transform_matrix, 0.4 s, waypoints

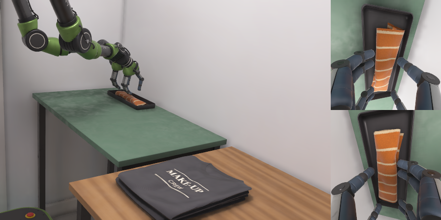R 672 64 78, 24 0 -97, -97 -1 -24, 46, tips 0 -32 145, 12 31 147, -12 31 146. L 669 176 81, 25 0 -97, 97 1 25, 46, tips 0 32 146, 12 -31 147, -12 -31 147. Base. Camera -342 -1498 534, 60 75 -28, 80 -60 10
right matrix: 0.008 -0.970 0.242 0.672 -1.000 -0.009 -0.001 0.064 0.004 -0.242 -0.970 0.078; gripper: 0.046; thumb: 0.000 -0.032 0.145; index: 0.012 0.031 0.147; middle: -0.012 0.031 0.146
left matrix: -0.013 0.969 0.247 0.669 1.000 0.012 0.003 0.176 0.000 0.247 -0.969 0.081; gripper: 0.046; thumb: 0.000 0.032 0.146; index: 0.012 -0.031 0.147; middle: -0.012 -0.031 0.147
base: 0.000 0.000 0.000

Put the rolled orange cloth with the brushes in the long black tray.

right matrix: 0.009 -0.970 0.241 0.643 -1.000 -0.010 -0.002 0.048 0.005 -0.241 -0.970 0.135; index: 0.012 0.031 0.146; middle: -0.012 0.032 0.146
left matrix: -0.062 0.967 0.247 0.640 0.998 0.061 0.014 0.191 -0.002 0.247 -0.969 0.138; index: 0.012 -0.031 0.146
